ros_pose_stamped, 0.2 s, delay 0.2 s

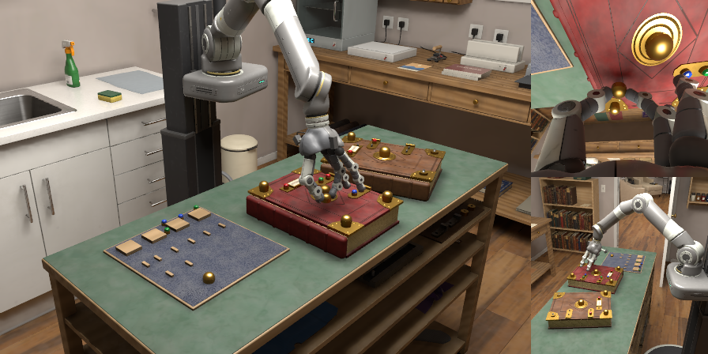R 665 -384 986, 24 -11 -97, 41 91 0, 20, tips 0 -24 175, 30 97 176, 0 20 177, -30 95 176. Base. Camera 1200 -1557 1616, -48 77 -42, 85 53 0
pose: {position: {x: 0.6653, y: -0.3836, z: 0.9859}, orientation: {x: 0.210, y: 0.969, z: -0.028, w: 0.129}}
gripper: {position: 0.0198}
thumb: {thumb_x: 0.0000, thumb_y: -0.0236, thumb_z: 0.1752}
index: {index_x: 0.0303, index_y: 0.0969, index_z: 0.1758}
middle: {middle_x: 0.0000, middle_y: 0.0196, middle_z: 0.1773}
ring: {ring_x: -0.0303, ring_y: 0.0955, ring_z: 0.1758}
base: {forward: 0.0000, left: 0.0000, turn_left: 0.000}

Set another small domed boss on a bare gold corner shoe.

pose: {position: {x: 0.7018, y: -0.2925, z: 0.9936}, orientation: {x: 0.108, y: 0.986, z: -0.012, w: 0.130}}
gripper: {position: 0.0051}
thumb: {thumb_x: 0.0000, thumb_y: -0.0077, thumb_z: 0.1692}
index: {index_x: 0.0303, index_y: 0.0971, index_z: 0.1758}
middle: {middle_x: 0.0000, middle_y: -0.0040, middle_z: 0.1674}
ring: {ring_x: -0.0303, ring_y: 0.0959, ring_z: 0.1756}
